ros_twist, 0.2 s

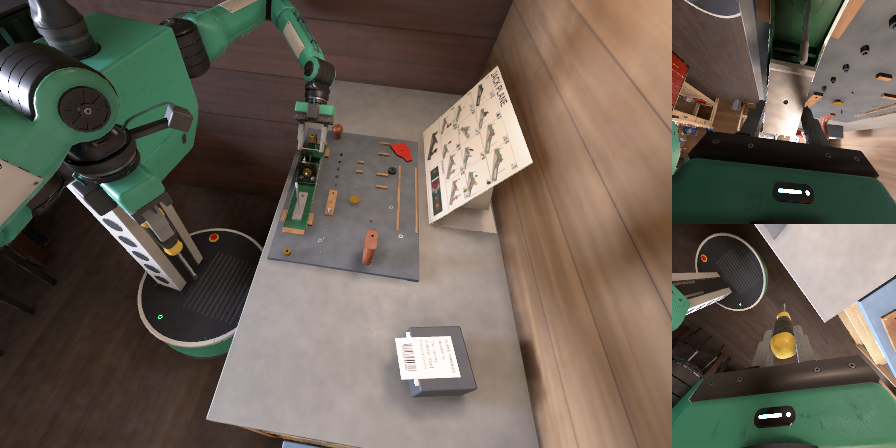R 375 -255 335, 0 1 -100, 94 -35 -1, 28. L 423 246 99, 12 -69 -71, 99 17 0, 53. Base. Camera 694 -435 716, -15 57 -81, 95 31 4

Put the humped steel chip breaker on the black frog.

right_twist: {linear: {x: 0.000, y: 0.000, z: 0.000}, angular: {x: 0.00, y: 0.00, z: 0.00}}
right_gripper: {position: 0.000}
left_twist: {linear: {x: 0.001, y: -0.019, z: -0.013}, angular: {x: 0.00, y: 0.00, z: 0.00}}
left_gripper: {position: 0.043}
cmd_vel: {linear: {x: 0.000, y: 0.000}, angular: {z: 0.00}}
